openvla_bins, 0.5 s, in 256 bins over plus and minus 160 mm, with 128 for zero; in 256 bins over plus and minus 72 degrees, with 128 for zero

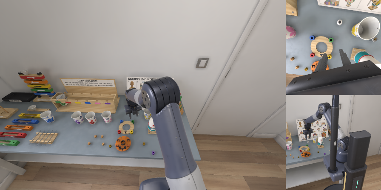R -68 154 804, -1 70 71, 93 -25 27, 40. Base. Camera 1528, 0 -76 -65

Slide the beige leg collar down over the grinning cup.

55 142 169 121 111 110 93 128 128 128
